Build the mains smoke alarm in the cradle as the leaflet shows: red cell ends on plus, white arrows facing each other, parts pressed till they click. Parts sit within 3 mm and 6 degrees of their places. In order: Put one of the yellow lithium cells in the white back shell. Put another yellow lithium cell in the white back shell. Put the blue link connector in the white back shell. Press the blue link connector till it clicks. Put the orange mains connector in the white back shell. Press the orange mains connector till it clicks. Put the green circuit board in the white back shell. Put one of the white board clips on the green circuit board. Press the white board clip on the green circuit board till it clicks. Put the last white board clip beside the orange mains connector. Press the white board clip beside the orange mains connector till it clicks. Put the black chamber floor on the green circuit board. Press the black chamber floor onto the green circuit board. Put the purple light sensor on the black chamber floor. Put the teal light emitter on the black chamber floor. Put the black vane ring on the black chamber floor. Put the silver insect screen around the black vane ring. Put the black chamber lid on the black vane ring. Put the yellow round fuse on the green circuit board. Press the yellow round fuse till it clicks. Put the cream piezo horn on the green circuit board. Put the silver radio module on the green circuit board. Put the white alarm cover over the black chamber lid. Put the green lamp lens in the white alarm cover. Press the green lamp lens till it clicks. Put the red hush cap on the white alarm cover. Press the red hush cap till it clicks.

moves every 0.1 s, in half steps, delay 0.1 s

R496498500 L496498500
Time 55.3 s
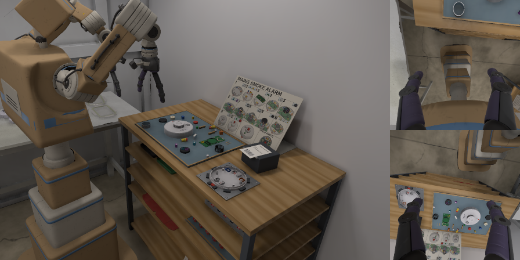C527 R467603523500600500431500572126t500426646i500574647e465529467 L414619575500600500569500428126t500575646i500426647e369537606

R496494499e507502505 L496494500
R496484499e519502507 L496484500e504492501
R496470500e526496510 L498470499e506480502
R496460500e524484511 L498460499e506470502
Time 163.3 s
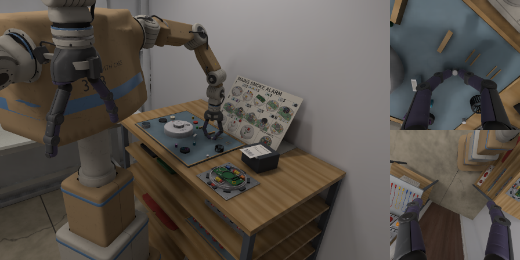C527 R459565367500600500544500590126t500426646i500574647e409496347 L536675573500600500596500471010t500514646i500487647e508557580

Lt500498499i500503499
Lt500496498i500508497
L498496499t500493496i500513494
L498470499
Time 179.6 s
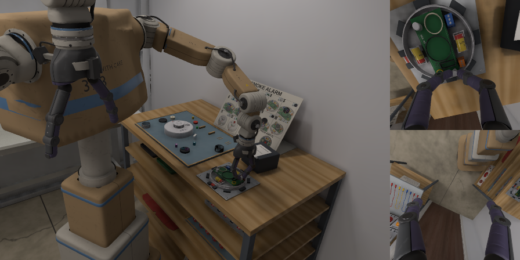C527 R459565367500600500544500590126t500426646i500574647e408496347 L558670484500600500593500537007t500512646i500488646e531568519

L497508503
L497508501
L497508501
L497496501
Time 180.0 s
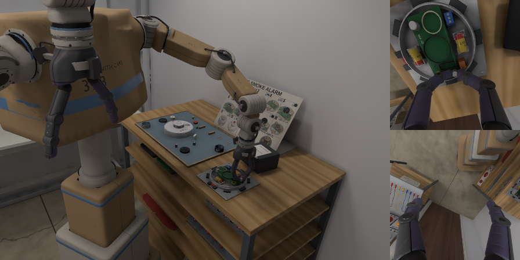C527 R459565367500600500544500590126t500426646i500574647e408496347 L558672484500600500593500537007t500511645i500488645e531570518

hold
hold
hold
hold
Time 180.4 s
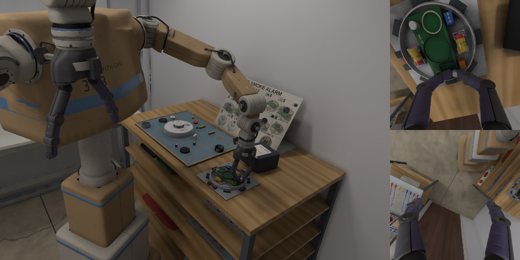C527 R459565367500600500544500590126t500426646i500574647e408496347 L558672484500600501593500537007t500512646i500488645e531570518

hold
Lt500494498i500507498
Lt500499500i500502500
Lt500502500i500499500
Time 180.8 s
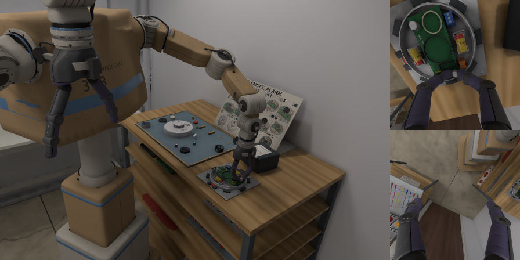C527 R459565367500600500544500590126t500426646i500574647e408496347 L558672484500600500593500537008t500512646i500488646e531570518

Lt500504500i500497500
Li500497499
hold
Lt500502500i500498500
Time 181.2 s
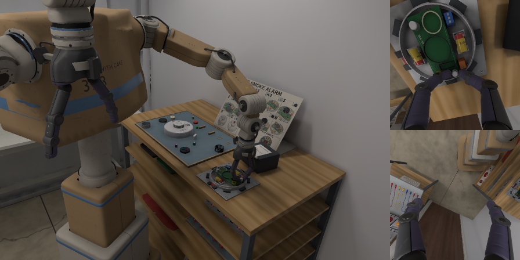C527 R459565367500600500544500590126t500426646i500574647e408496347 L558672484500600500593500537014t500516646i500485645e531570518

Lt500502500i500498501
L497492501
L497480501497500501500
L497472503
L497480503
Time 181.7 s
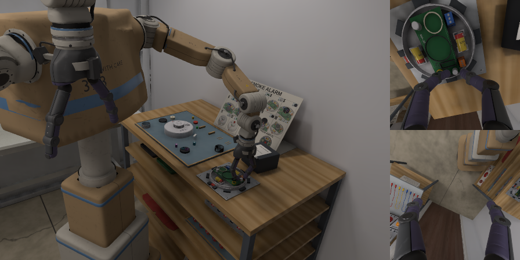C527 R459565367500600500544500590126t500426646i500574647e408496347 L558669484500600499593500537018t500518646i500483646e532568520

Li500499500
hold
hold
L499500502t500495500i500504500
L499502502
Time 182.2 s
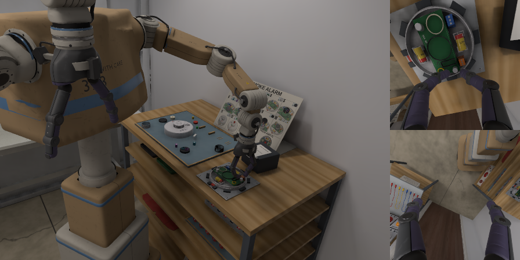C527 R459565367500600500544500590126t500426646i500574647e408496347 L558669484500600499593500537017t500517646i500483646e532568520

Lt500495500i500504500
L497500501t500495500i500504500
L497502501t500495500i500504500
L497504503t500495500i500504500
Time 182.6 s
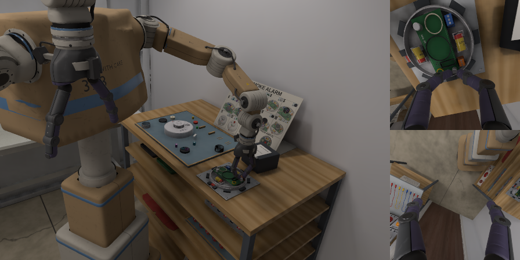C527 R459565367500600500544500590126t500426646i500574647e408496347 L559669484500600499593501537005t500510646i500488646e531568520

L497506503t500495500i500504500
L497510501t500499500i500501500
L495512502t500495497i500508496
L495514502
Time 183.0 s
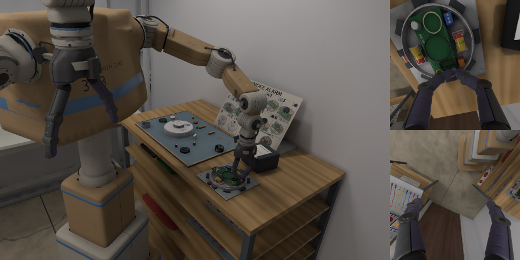C527 R459565367500600500544500590126t500426646i500574647e408496347 L559670484500600499593500537002t500507646i500489646e531569519

L497514503i500507497
Li500507498
L495502502
L495494502
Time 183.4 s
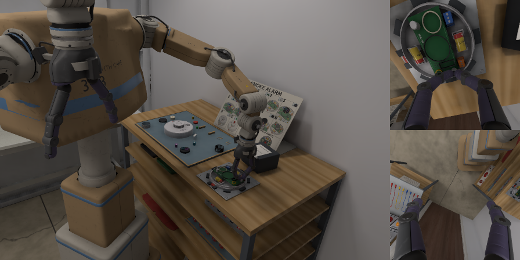C527 R459565367500600500545500590126t500426646i500574647e408496347 L559671484500600499593500537001t500507645i500490645e531569519

L497494503
hold
Li500507498
Lt500496499i500509497
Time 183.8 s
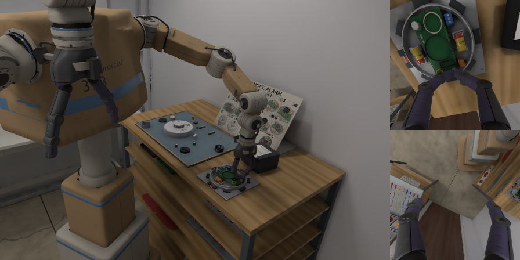C527 R459565367500600500544500590126t500426646i500574647e408496347 L559670484500600499593500537000t500505645i500491646e531569519

L497498503t500496498
L497498503t500505501i500499499
Lt500523502i500481501
Lt500532502i500469501
Lt500529500i500471501
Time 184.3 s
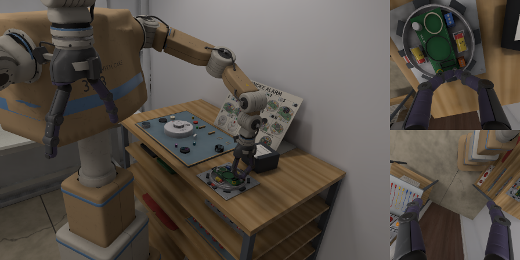C527 R459565367500600500544500590126t500426646i500574647e408496347 L558670484500600499593500537009t500513646i500488646e531569520

hold
hold
hold
L497496501
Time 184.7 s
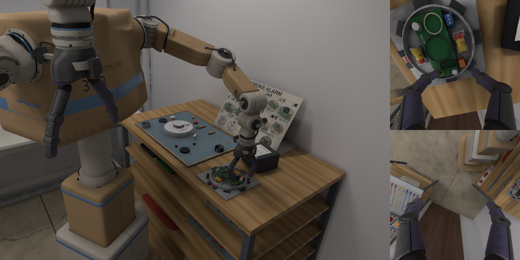C527 R459565367500600500544500590126t500426646i500574647e408496347 L558670484500600499593500537065t500541646i500460647e531569520

L497492501
L497486501
L497484501
L497484501
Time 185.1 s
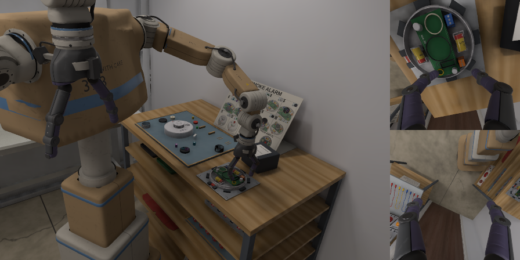C527 R459565367500600500544500590126t500426646i500574647e408496347 L558669484500600499593500537066t500542646i500459647e532568520

L497484501
L497486501
hold
hold
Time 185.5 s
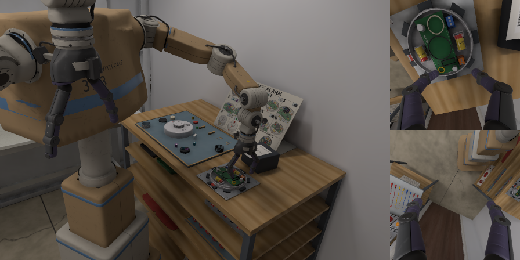C527 R459565367500600500544500590126t500426646i500574647e408496347 L558666484500600499593500537066t500542646i500459647e532566521

hold
B499496500
B497485501
B495472502
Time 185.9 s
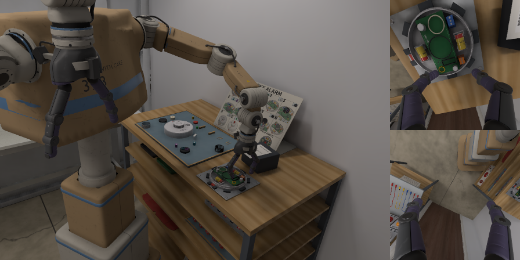C527 R458565366500600500544500590126t500426646i500574647e406496344 L557667483499600499593501537066t500542646i500459647e530566519

B493463503
B492461503
B494468503
B496480502
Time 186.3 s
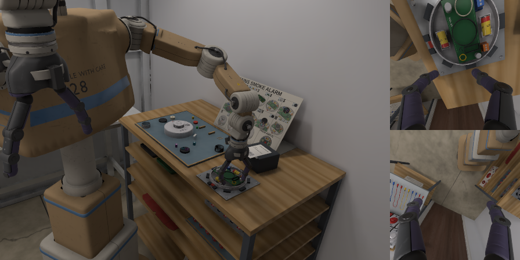C527 R449566353500600501544499590126t500426646i500574647e399496334 L547666471500600500593500538066t500542646i500459647e523566510

hold
hold
L500498506
hold
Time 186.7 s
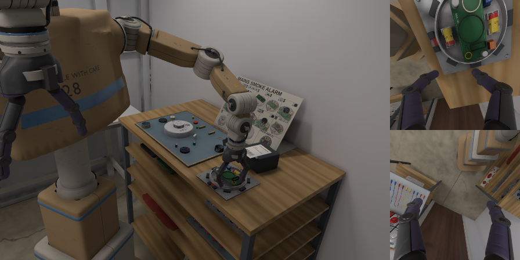C527 R449565353500600500543500590126t500426646i500574647e398495331 L547667471499600499592501538066t500542646i500459647e519566507

hold
hold
hold
hold
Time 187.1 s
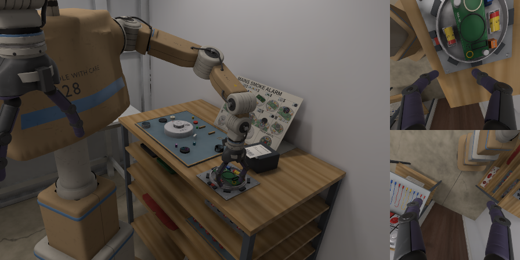C527 R447565351500600500544500590126t500426646i500574647e397496330 L546666469500600499592500538066t500542646i500459647e519566506

L486484525500496500500
L471474549500490500500
L455476575500484500500
L443486594500482500500
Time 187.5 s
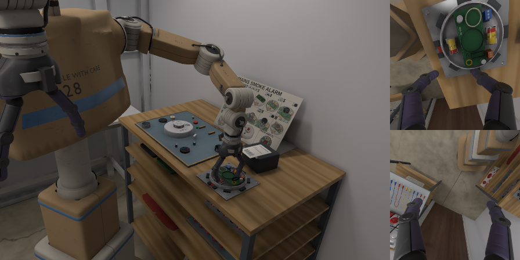C527 R448565351500600500543500590126t500426646i500574647e397496331 L541663479500600500590500544066t500542646i500459647e519564520

L438494603500482500500
L439500603499480502500
L441502600499480502500
L439500599499482502500
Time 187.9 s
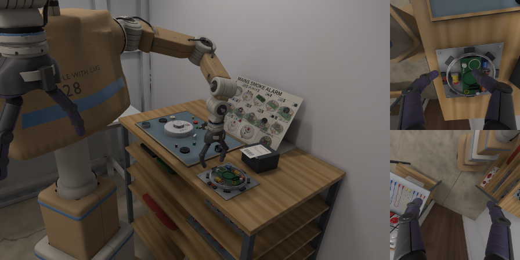C527 R448565352500600500544500590126t500426646i500574647e397496331 L528662500501600499582500557066t500542646i500459647e512563543

L438500603499480502500
L438500601501480503500
L436502602502480501500
L438502601500482500500
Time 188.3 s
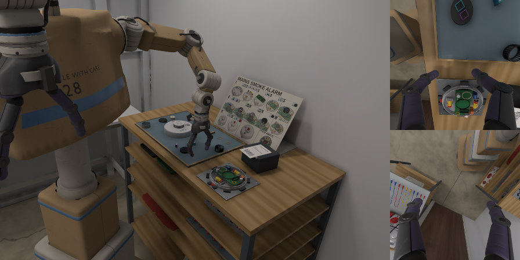C527 R448565352500600500544500590126t500426646i500574647e397496331 L514663523500600500573500568066t500542646i500459647e498558561

L440508597499482502500
L444514590499482502500
L461522562500486500500
L478526536501492498500
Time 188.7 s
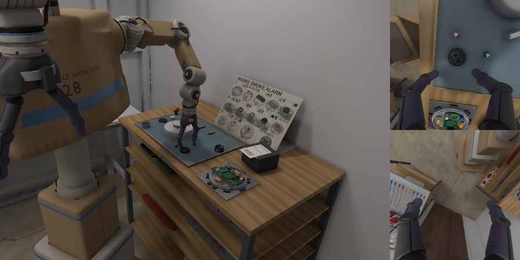C527 R448565352500600500544500590126t500426646i500574647e398496331 L504667541500600500564500577066t500542646i500459647e487553571

L490516515
hold
hold
hold
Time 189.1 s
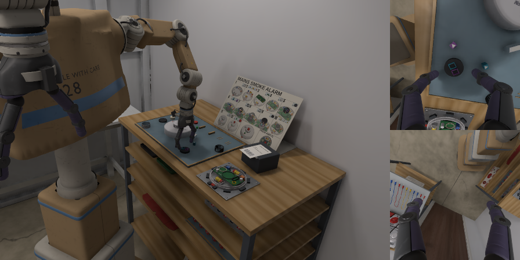C527 R448565352500600500543500590126t500426646i500574647e398496331 L503669543500600500563500578066t500542646i500459647e487553571

hold
hold
L497498497
hold
hold
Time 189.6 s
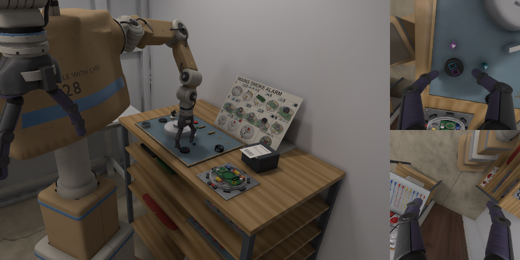C527 R448565352500600500543500590126t500426646i500574647e398496331 L502669543500600500563500578066t500542646i500459647e487554571

hold
L496510499500498500500t500495500i500505500
L496524499
L496526499t500495500i500505500
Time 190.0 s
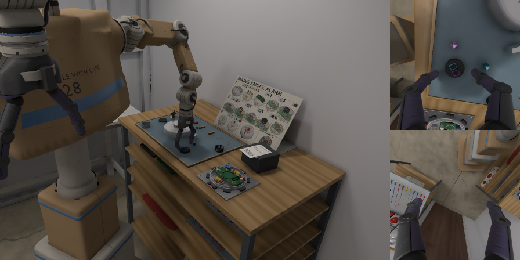C527 R448565352500600500543500590126t500426646i500574647e398496331 L502672542500600500562500578060t500538646i500462647e488555570

L496520499t500495500i500505500
L496510499t500495500i500505500
L497500501500500500500t500495500i500505500
Lt500495500i500505500
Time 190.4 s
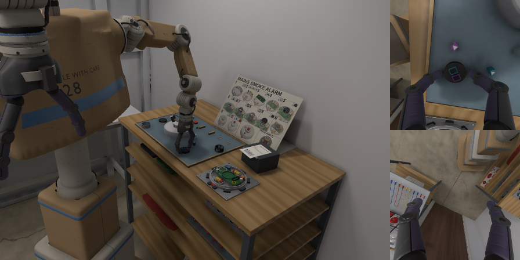C527 R448565352500600500543500590126t500426646i500574647e398496331 L502675543500600500562500578048t500532646i500468647e489557569

Lt500495500i500505500
Lt500495500i500505500
Lt500495499i500508498
Lt500490497i500517495
Lt500485495i500524492
